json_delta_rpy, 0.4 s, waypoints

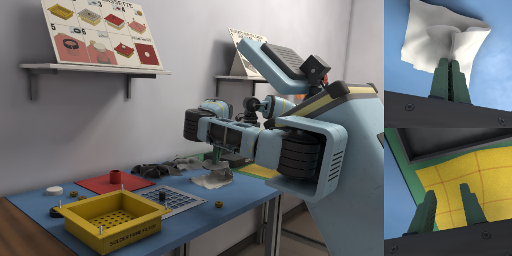R 544 -285 103, -1 -1 -100, 0 -100 1, 34. L 532 -17 82, 0 14 -99, 1 -99 -14, 3. Base. Camera -237 998 410, 66 -74 -15, -74 -67 4

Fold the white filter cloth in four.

{"right": {"position": {"x": 0.0, "y": 0.2, "z": -0.2}, "rotation": {"roll": 0.5, "pitch": -0.4, "yaw": -0.1}}, "left": {"position": {"x": 2.1, "y": 24.0, "z": -2.5}, "rotation": {"roll": 0.0, "pitch": 0.0, "yaw": 0.1}, "grip": 0.00}, "base": {"forward": 0.3, "left": -0.6, "turn_left": 0.0}}
